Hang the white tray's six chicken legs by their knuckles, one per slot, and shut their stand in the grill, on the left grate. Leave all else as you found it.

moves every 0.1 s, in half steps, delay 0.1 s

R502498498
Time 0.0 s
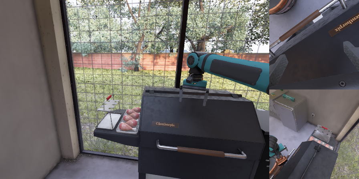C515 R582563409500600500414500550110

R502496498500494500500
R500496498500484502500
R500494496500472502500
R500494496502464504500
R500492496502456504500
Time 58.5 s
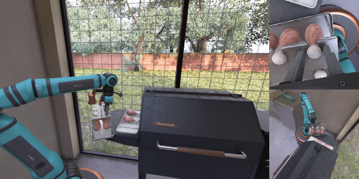C515 R453594440486599500533504406036

R528438531498510498508
R551456556498520498500
R572488578498526496508
R583520591497532494500
R584538595495534493508
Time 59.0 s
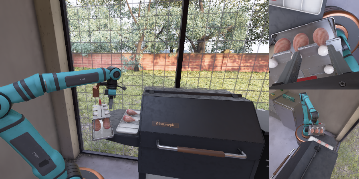C515 R461585447487599500524503403052

R578552593497534490500
R573564590499534490500
R567572587501532488500
R564580581501530488500
R557584572501526488500
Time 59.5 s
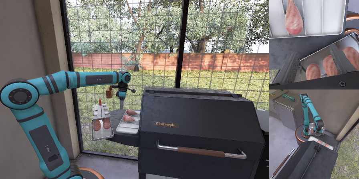C515 R480598469494600499497499400060

R549584557501522490500
R530570533501514494500
R514552514
R502526502
hold
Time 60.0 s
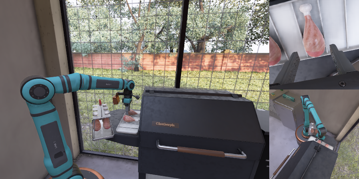C515 R488613479499600500484499401060

hold
hold
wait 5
R498508498
R498520498
R498534498500502500500
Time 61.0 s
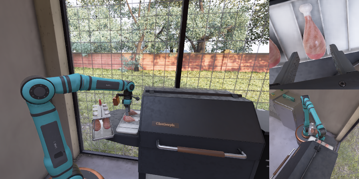C515 R488615478499600500485500401060

R498542498
R498548498
R498548498
R498542498
R498530498
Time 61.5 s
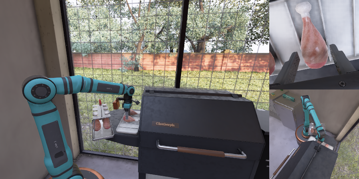C515 R488625478499600500484500401060

R498516498
hold
hold
R500498498502500500497
R500498498502500500496
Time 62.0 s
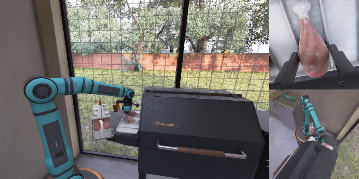C515 R488628478499600500484500401060

hold
R498498498500500500497
hold
R498498498500500500497
hold
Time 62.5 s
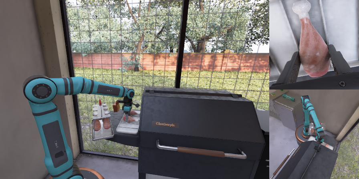C515 R488629478499600501484501401053

hold
R500498498500500500497
hold
hold
hold
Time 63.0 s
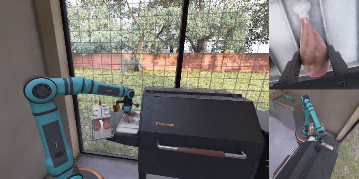C515 R488629478499600501484500401050

R498488500500504498500
R496478500500508498500
R494474501500520500500
R492478501500534500500
R490486503500542500500
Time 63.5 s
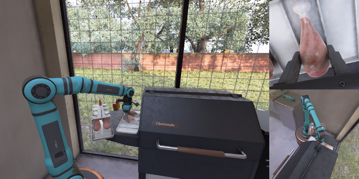C515 R488626479499600501477500403050

R490490503500546500500
R490492501500546500500
R490494501500546500500
R490496501500544500500
R490498503502544500500
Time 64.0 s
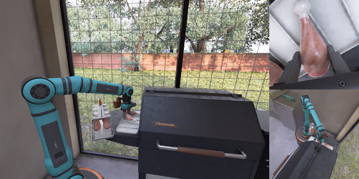C515 R486624479499600500443500418050

R490500503502544500500
R490504501500544500500
R490510501500540500500
R492516501500534500500
R494516501500522500500
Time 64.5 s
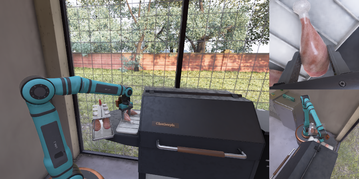C515 R484626480499600501420500440050

R496512500
hold
R498500498
hold
hold
R500496498500502500512
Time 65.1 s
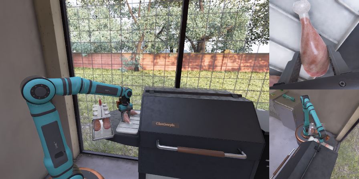C515 R484628480499600501417500444050

R500494498
R500486498
R498476498
R501460494502500498500
R507448487504500498481
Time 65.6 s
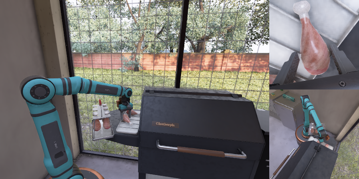C515 R484626480499600501417500445062

R522450461508500497500
R537458437512500499482
R551472417516502498500
R553486417516502498500
R541500437512502497500
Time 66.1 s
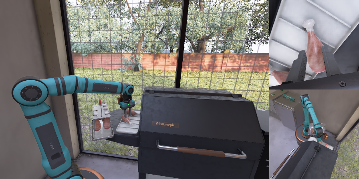C515 R491617470501600509417505445031

R525510461
R510512483502500498500
hold
hold
R498498500
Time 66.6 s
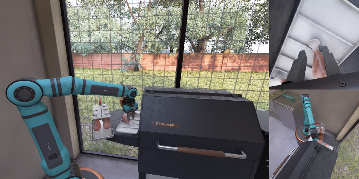C515 R495619463502599513416509446031

hold
hold
hold
R500506500502498498500
R500516500
R502530500501496494500
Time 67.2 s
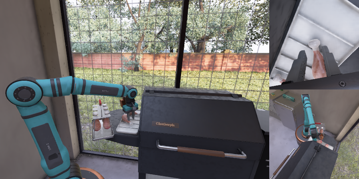C515 R495620463503599513417509445031

R502536500499494494500
R502542500
R500540502
R500536502
R500528500
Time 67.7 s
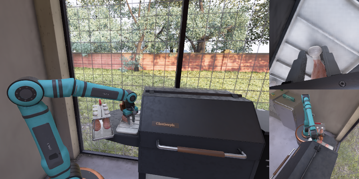C515 R496629463505599513419511443031

hold
hold
hold
R498498500502500500491
hold
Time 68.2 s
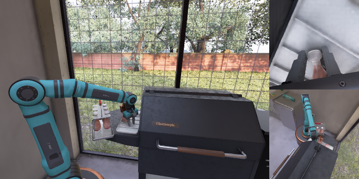C515 R496631463505599513419511443031

hold
R498498498
hold
hold
R498496500500500500509
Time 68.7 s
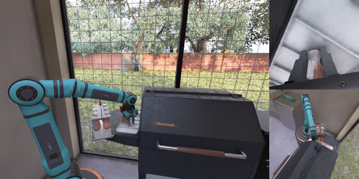C515 R496631463505599514419512443025

R498482500
R496462502
R491428509
R484398518
R472380534500498500500
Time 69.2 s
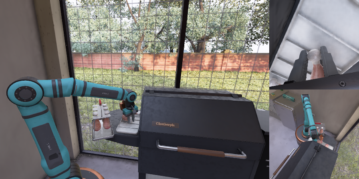C515 R495621465505599513419512443026

R462378551498494498500
R450386566498486498500
R441398576496478498500
R423418578496470498500
R406440576496464498500
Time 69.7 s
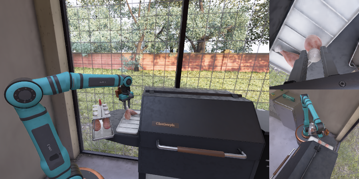C515 R484598479505599511426511434026

R387460568496462497500
R377474563496462497500
R370484558496462497500
R369488552498462496500
R366490542498462498500
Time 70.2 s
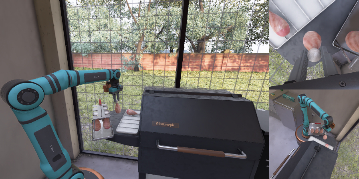C515 R462592492506599508445510417026

R362490527498462498500
R362492505496462498500
R361494482496462498500
R361494466496460498500
R363494452496460500500
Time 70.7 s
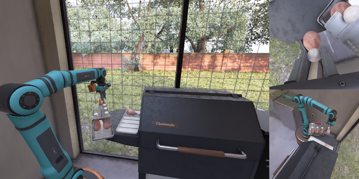C515 R430590494506600507474508404026

R374496437496458500500
R390498419496458500500
R423502394496458498500
R459504376495460495500
R504508367495462491500
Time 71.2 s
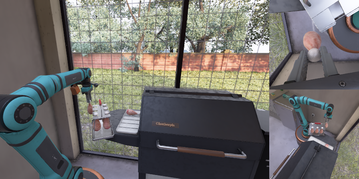C515 R409590479506600506502506400026

R537510369495464489500
R560512376494466487500
R567510389496470486500
R558506416499478488500
R542502445499486490500
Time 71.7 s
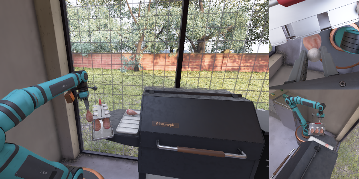C515 R418592453512599505528502404026

R523502473
R511500491498496496500
hold
hold
hold
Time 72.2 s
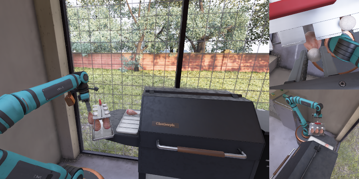C515 R422593447516599505532500405026

hold
hold
R498500502
R498500504
hold
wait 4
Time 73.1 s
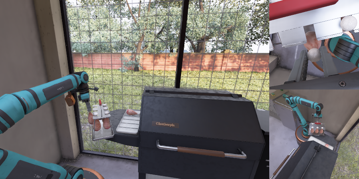C515 R422593448516599505532500405026

hold
R500498502498500504500
R504498503495500509500
R507498505490500515500
R509498505486500518500
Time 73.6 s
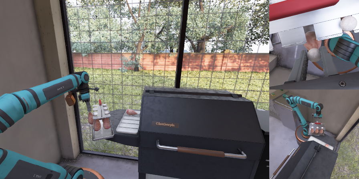C515 R423593448513599504533500405026

R511498507484502518500
R515498506486502516500
R523498509491500511500
R532498512
R536500514
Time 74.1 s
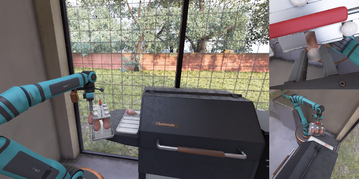C515 R426593449500600495533495406026

R536502514
R525508511
R515512506
R504512502
hold
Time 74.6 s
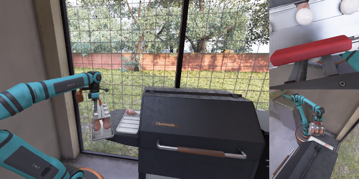C515 R432594451500600494533495406026

R498500500
hold
hold
R500498502500500500511
hold
R500486500
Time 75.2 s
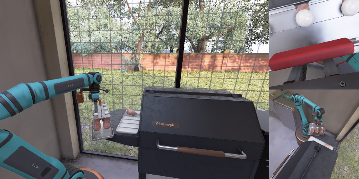C515 R433595451500600495533495406037

R496470500
R490440501500502500500
R487416508500504502500
R495402527500508502500
R512404551502512504507
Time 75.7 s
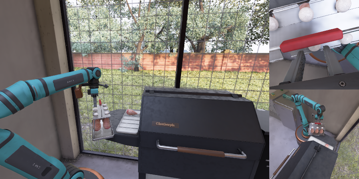C515 R431584452500600495532495405037

R543432573502516502500
R569466584502518502510
R587504586500520500500
R593528586500520498505
R592544582502520498500
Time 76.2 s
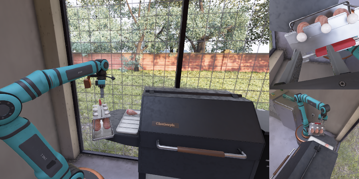C515 R445575469497600496518496402053

R592552580502520498504
R590556576504520498500
R590560576502520498504
R587560574504518498500
R587562574502518498500
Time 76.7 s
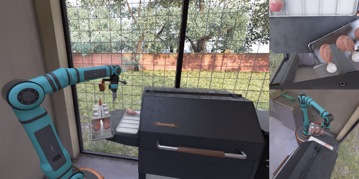C515 R463586484498600497505497400061

R587562574504518498500
R587562574504518498500
R587564572504518498500
R583566569504518498500
R574570562502516498500
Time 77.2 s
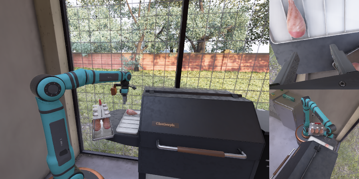C515 R485602502498600499490499401061

R563570551502512498500
R540562531502508498500
R518546514
R502524502
hold
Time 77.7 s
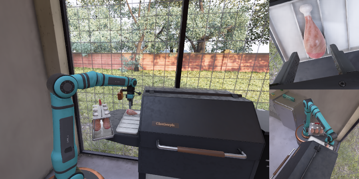C515 R493614509499600500484500401061

hold
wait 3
R498496496
R497496494
hold
hold
